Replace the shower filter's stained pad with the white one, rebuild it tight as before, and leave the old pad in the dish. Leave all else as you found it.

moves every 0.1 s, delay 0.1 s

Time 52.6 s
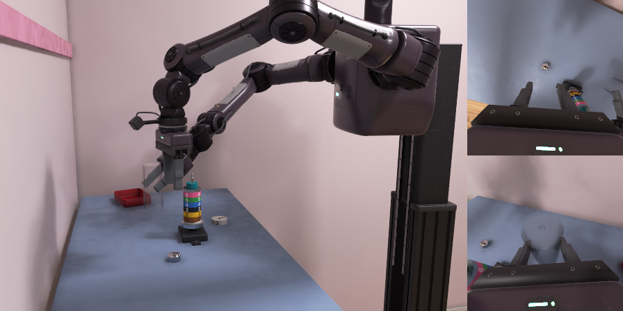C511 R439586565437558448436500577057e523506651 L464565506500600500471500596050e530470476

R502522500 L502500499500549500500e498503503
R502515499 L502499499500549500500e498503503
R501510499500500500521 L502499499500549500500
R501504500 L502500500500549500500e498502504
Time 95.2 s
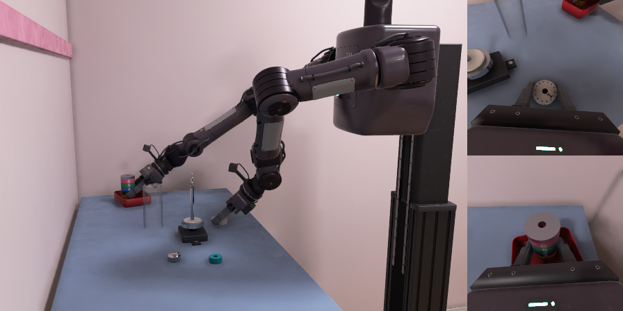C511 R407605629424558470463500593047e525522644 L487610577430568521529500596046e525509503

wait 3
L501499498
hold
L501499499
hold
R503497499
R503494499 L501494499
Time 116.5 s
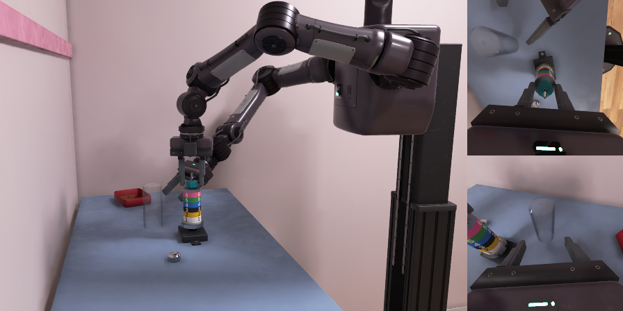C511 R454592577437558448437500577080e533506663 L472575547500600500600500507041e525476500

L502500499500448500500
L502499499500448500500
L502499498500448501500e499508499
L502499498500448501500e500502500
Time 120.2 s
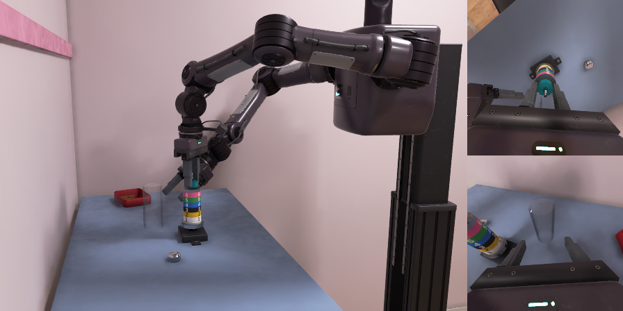C511 R454592577437558448437500577080e533506663 L472575546500600500453500412031e524481498

L501500499500554500500
L501500499500554500500
L501500499500554500500
L501500498500554500500e501495507
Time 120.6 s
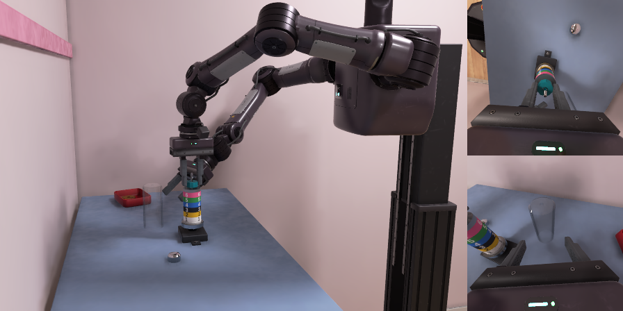C511 R454592577437558448437500577080e533506663 L472575546500600500403500476031e525475500

L501500498500553500500e500500503
L501500498500553500500e499503504
L501500498500554500500e499503504
L501500499500554500500e499504504
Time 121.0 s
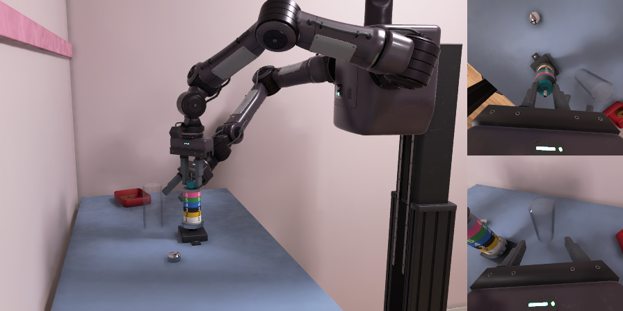C511 R454592577437558448437500577080e533506663 L472575546500600500423500564031e526473501

L501500499499553500500e499505504
L501500499499554500500e499505504
L501500499499554500500e500502505
L501500499499554500500e500502505
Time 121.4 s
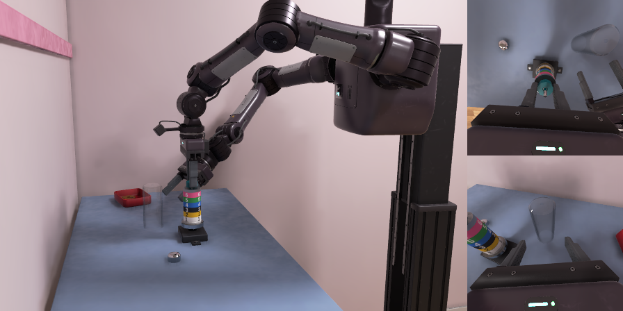C511 R454592577437558448437500577080e533506663 L472575546500600500485500599031e526474501

L501500499500554500500e500500505
L501500499500554500500e499503505
L501500499499554501500e499504504
L501500499500553501500e499503504
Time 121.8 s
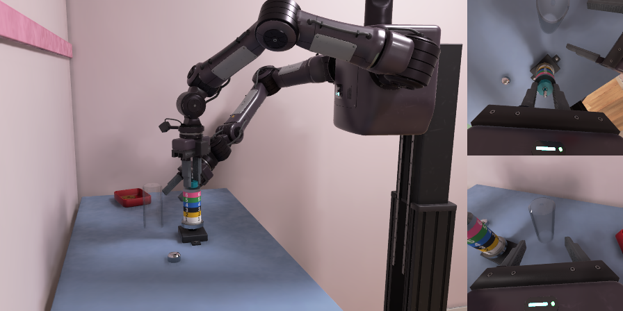C511 R454592577437558448437500577080e533506663 L472575546500600500570500571031e526473501

L501500499500554500500e499503504
L501500500500554500500e500501504
L501500500500554501500e499503503
L501500500500554500500e500502504
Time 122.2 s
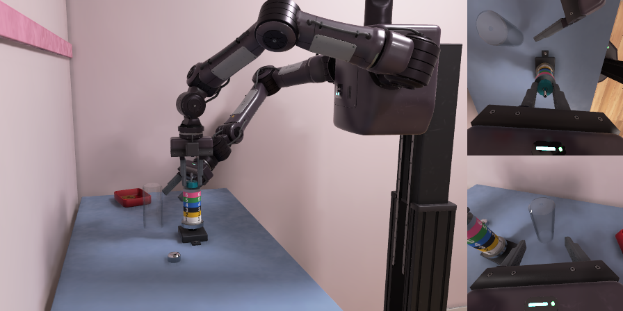C511 R454591577437558448437500577080e533506663 L472575546500600500600500506031e526473501

L501500500500554500500
L501500500500554501500
L501500499500542500500
L501500499500520500500
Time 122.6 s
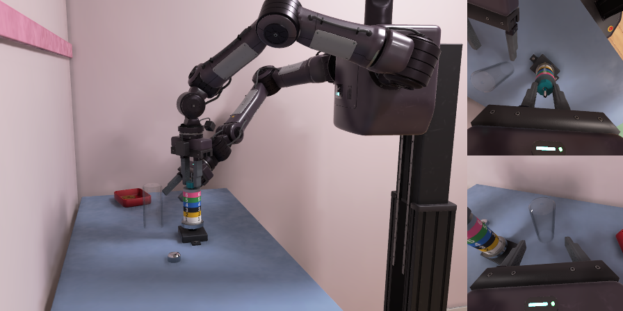C511 R454592577437558448437500577080e533506663 L472575546500600500572500431031e527470504

hold
hold
L501500499500500500510
hold
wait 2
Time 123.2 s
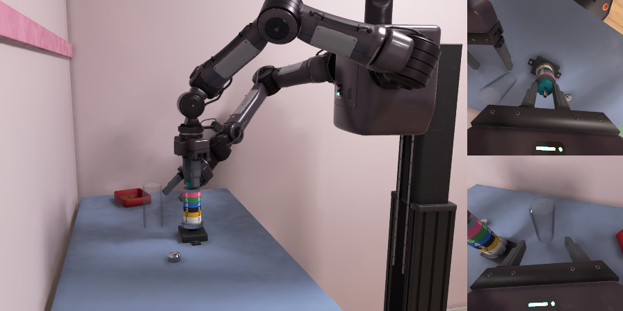C511 R454592577437558448437500577080e533506663 L472575546500600500559500419031e527469505

hold
L502499499
L502499499500496500500
L502499499500477501500
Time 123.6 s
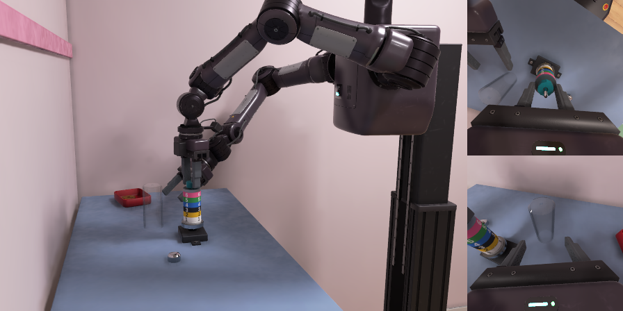C511 R454592577437558448437500577080e533506663 L472575546500600500559500419041e527469505

L502499499500457501500
L501499499501449500500
L501500499501448500500
L502500498500448500500
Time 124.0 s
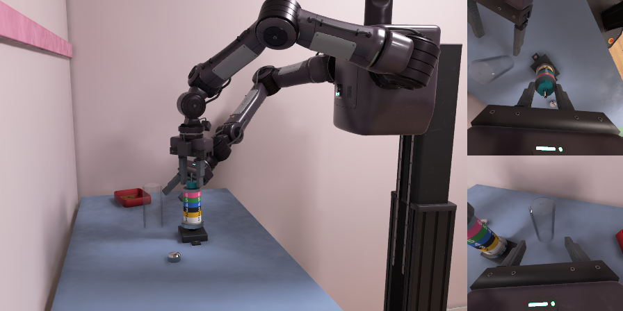C511 R454592577437558448437500577080e533506663 L472575546500600500592500461041e526473502

L502499499500448500500
L502499499500448500500
L502499499500448500500
L501499499500448500500
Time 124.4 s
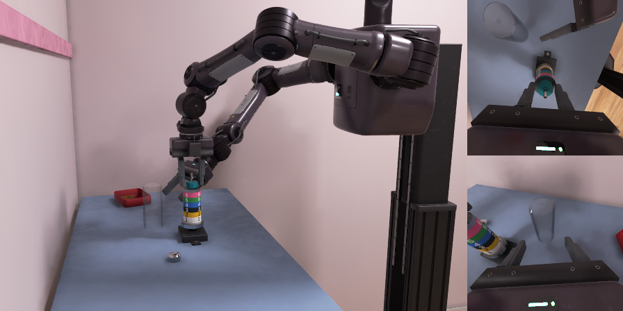C511 R454592577437558448437500577080e533506663 L472575546500600500587500549041e524480498

L501499499500448500500e498512502
L502500499500448500500e499507502
L502500499500448501500e500501502
L502499499500448500500e500500504
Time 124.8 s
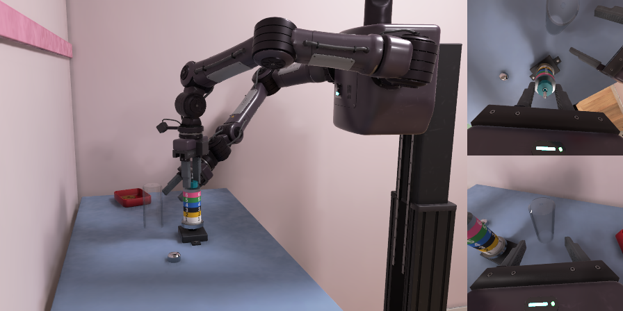C511 R454592577437558448437500577080e533506663 L472575546500600500535500594041e524483497

L501498499500448500500e500501504
L502500499500448500500e500501503
L502500499500447500500e500500504
L501499499500447500500
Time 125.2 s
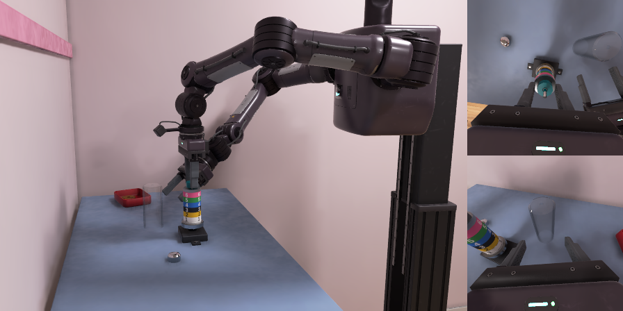C511 R454592577437558448437500577080e533506663 L472575546500600500457500590041e524483497

L502499499500448500500e499505505
L502500498500448500500e500499505
L502499499500448501500e500499504
L502499499500448500500e500502502
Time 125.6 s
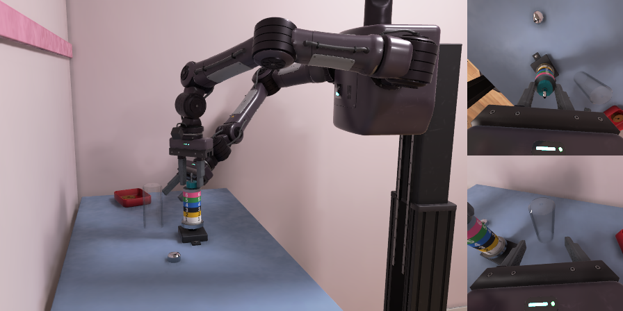C511 R454592577437558448437500577080e533506663 L472575546500600500402500521041e524483497

L502499499500447500500e500501503
L501499499500447500500e499504505
L501499499500448500500e499504505
L502500499500448500500e500501504
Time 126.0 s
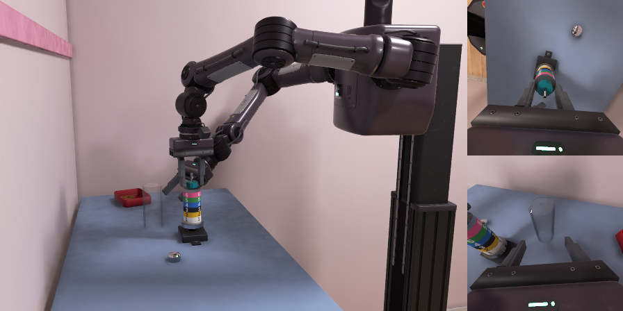C511 R454591577437558448437500577080e533505663 L472575546500600500412500452041e524483497

L502500499500448500500e500500505
L502499499500448500500e500502503
L502499499500451501500
L502499499500470500500
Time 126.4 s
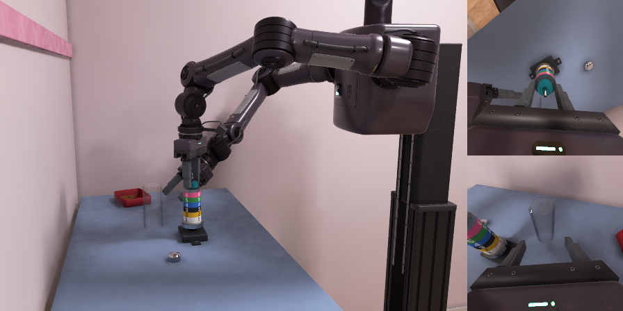C511 R454592577437558448437500577080e533506663 L472575546500600500483500402041e524484497

L501499499501490500500
hold
L502499499500500500460
hold
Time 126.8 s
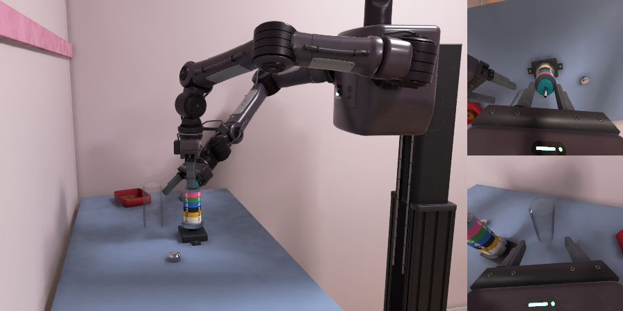C511 R454592577437558448437500577080e533506663 L472575546500600500501500400041e523485496

hold
hold
hold
hold
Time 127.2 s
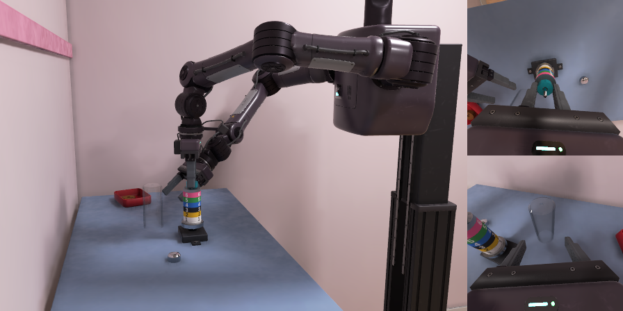C511 R454592577437558448437500577080e533506663 L472575546500600500501500400031e523485497

L502499499500504500500
L502499499500523500500
L502500499500543500500e501491506
L502500499500552500500
